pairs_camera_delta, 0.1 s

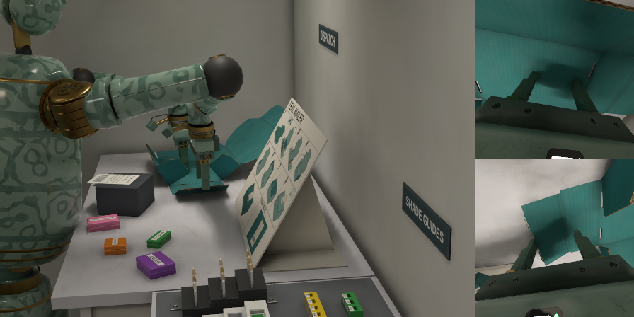R -90 54 1892, 2 94 34, -21 -32 92, 72. L -156 18 2144, 9 96 28, -16 -27 95, 69. Base. Camera 610, -3 -96 -27

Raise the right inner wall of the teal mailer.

R: position x=-7 y=-30 z=+18 rotation rx=+1.0 ry=-0.2 rz=+0.2 grip=-2 | L: position x=+1 y=+13 z=+2 rotation rx=+0.2 ry=+0.4 rz=+0.3 grip=+1 | base forward=+0 left=+0 turn_left=+0.1
